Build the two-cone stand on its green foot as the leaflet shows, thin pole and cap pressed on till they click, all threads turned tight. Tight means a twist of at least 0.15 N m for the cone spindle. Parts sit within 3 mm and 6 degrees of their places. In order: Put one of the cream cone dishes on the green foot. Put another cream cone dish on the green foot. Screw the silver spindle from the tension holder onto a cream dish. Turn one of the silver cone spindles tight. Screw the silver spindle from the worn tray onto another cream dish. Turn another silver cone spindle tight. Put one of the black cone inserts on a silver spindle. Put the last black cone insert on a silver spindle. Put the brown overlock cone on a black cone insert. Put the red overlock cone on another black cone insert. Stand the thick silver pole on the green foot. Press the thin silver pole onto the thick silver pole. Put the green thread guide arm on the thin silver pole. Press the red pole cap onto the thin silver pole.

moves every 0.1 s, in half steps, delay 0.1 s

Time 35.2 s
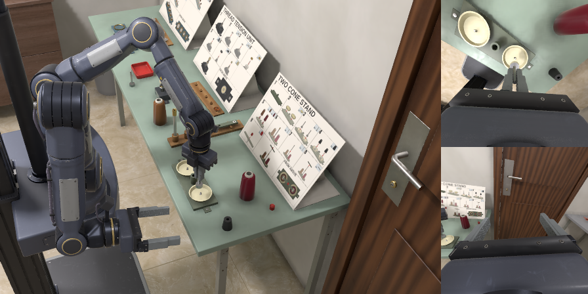C542 R480735438596511526528476407110e426654446 L492800539500600500580500440007e449694585

hold
L500504502
L500512502
L503524505
L505532505
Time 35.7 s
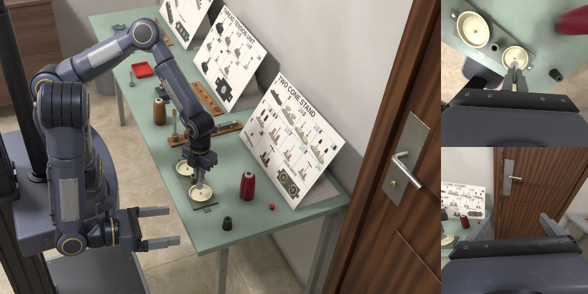C542 R480735438596511526528476407110e426654446 L492802540500600500580500440007e450694585

L503532505
L499526504
L498520501
L498514501
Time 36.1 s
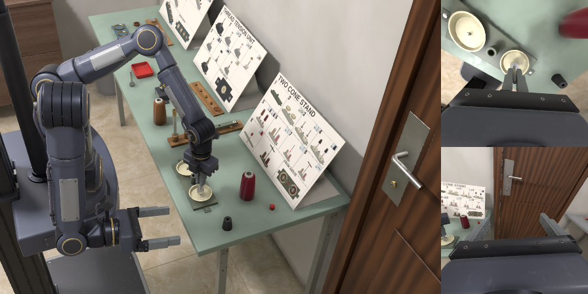C542 R480735438596511526528476407110e426654446 L493809541500600500580500440007e452699584

L498510501
hold
L498500501
hold
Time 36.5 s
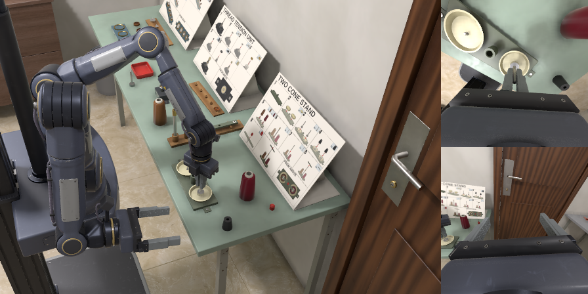C542 R480735438596511526528476407110e426654446 L493811540500600500580500440007e453700584

hold
L498500501500544500500
L498500501500590500500
L498500501500606500500
L498500501500606500500
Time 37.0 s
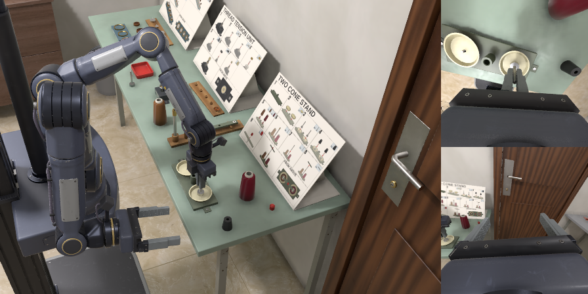C542 R480735438596511526528476407110e426654446 L493811540500600500548500412007e453702587

L498500501500606500500
L498500501500606500500
L498500501500610500500
L498500501500608500500
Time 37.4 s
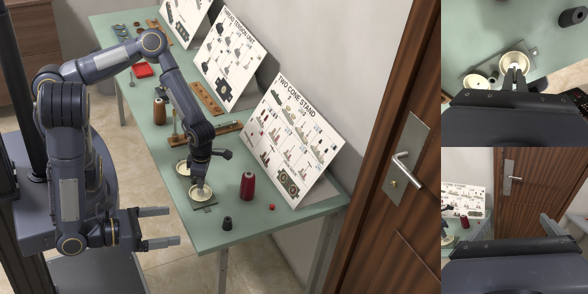C542 R480735438596511526528476407110e426654446 L493811540500600500472500404007e454707591

L498500501500610500500
L498500501500608500500
L498500501500608500500
L498500501500608500500
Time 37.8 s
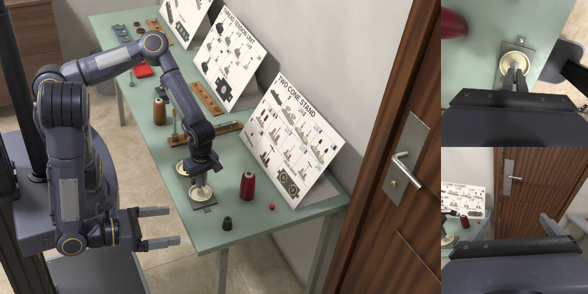C542 R480735438596511526528476407110e426654446 L493811540500600500411500455007e454712595

L498500501500608500500
L498500501500608500500
L498500501500608500500
L498500501500608500500
